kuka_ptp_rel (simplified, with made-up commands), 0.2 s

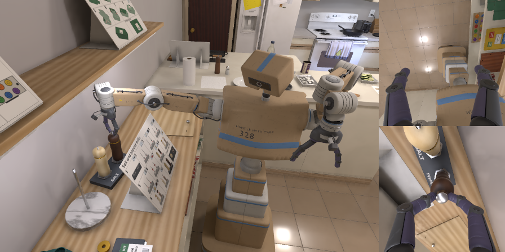R joints -45 129 -42 24 -76 95 159, 211 -741 217, 0 0 -100, -46 -89 0, 20, tips 0 -19 146, 0 18 146. L joints 164 -3 -147 79 -50 81 -107, 378 157 343, 0 0 -100, 0 -100 0, 126, tips 0 75 146, 0 -74 147. Torso joints 461. Base. Camera 1065 -162 902, -81 -17 -56, -21 98 1

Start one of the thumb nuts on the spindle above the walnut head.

R: PTP_REL {A1 0.55, A2 0.11, A3 0.48, A4 0.64, A5 -0.12, A6 -0.98, A7 -3.63}
R: GRIP(26.1)
R: SET_thumb({thumb_x 0.0, thumb_y -5.4, thumb_z 0.6})
R: SET_index({index_x 0.0, index_y 6.0, index_z 0.8})
